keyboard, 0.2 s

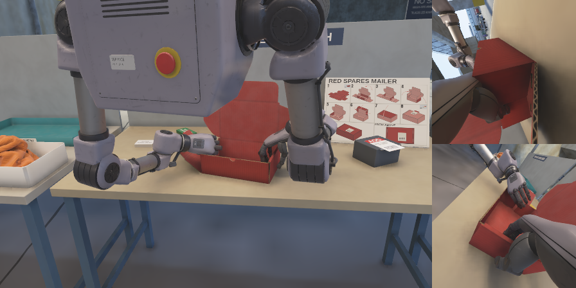R 186 475 992, -1 100 1, -89 -1 45, 33, tips 16 28 124, 23 75 125, 5 77 125, -14 79 122, -34 73 109. L -25 461 1111, 39 39 84, -91 3 41, 0, tips 15 -43 123, 21 -54 126, 5 -54 126, -10 -43 120, -28 -48 110. Base. Camera 520, -1 37 93, 100 4 0

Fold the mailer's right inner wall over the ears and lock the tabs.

R> d1 f1 s2 x7 thumb 0 3 -1 index 0 -2 -1 middle 0 -3 -1 ring 0 -1 0 little -1 0 0
